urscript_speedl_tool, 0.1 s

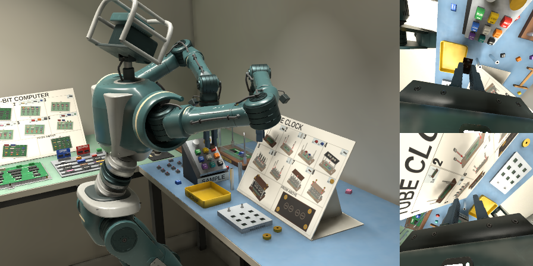R 174 500 1617, -1 100 0, -27 0 -96, 32. L 9 536 1679, -1 100 1, 88 0 47, 16. Base. Camera 1512, -2 28 96, 100 5 0

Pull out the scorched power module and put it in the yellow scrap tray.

speedl(in_tool([-0.001, 0.000, 0.009, 0.00, 0.00, 0.00]), a=5) # right
rq_move(181) # right
speedl(in_tool([-0.097, -0.097, 0.201, 0.00, 0.00, 0.00]), a=5) # left
rq_move(237) # left
set_base([0.000, 0.000, 0.00])
